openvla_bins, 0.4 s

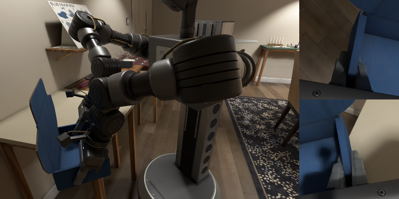R -293 126 687, -53 84 15, -39 -39 83, 9. L -207 229 505, -45 87 21, -38 -40 83, 9. Base. Camera 1242, 1 -90 -43

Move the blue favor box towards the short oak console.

128 128 128 128 128 128 1 129 128 128 128 128 128 0 139 129 178
